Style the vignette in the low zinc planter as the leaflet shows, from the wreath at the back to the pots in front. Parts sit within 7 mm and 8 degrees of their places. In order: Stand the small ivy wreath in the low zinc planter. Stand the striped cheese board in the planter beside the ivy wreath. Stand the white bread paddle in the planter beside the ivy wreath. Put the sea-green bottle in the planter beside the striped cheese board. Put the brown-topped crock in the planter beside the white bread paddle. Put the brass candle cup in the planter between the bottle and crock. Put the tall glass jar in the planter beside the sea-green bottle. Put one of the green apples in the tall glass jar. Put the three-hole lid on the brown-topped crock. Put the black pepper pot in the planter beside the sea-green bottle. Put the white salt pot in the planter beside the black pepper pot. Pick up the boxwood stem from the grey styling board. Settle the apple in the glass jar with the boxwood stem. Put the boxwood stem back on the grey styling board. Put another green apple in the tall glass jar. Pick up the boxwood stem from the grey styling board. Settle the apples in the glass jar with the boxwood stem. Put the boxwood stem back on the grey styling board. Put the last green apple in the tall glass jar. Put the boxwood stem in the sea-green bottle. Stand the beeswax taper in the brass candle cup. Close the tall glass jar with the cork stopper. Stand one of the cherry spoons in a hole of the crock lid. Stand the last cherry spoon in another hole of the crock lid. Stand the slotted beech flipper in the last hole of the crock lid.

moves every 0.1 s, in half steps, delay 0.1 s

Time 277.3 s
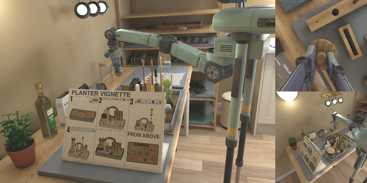C522 R464604626509599511574501432019e544563599

R566436455498494499500
R576460447498494499500
R582478441498494499500
R586490439497494498500
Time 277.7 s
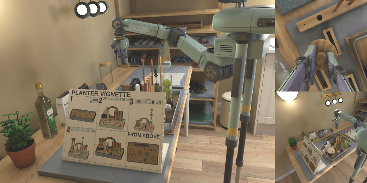C522 R477590617508599512577501437019e559554606

R586498439497494498500
R578502444497494498500
R568502451497494498500
R554500461
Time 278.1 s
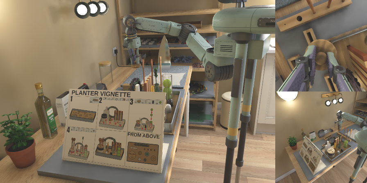C522 R495588605507599512580501441019e576552612

R543500468498498499500
R530502477498498499500
R524502482
R527502482498498499500
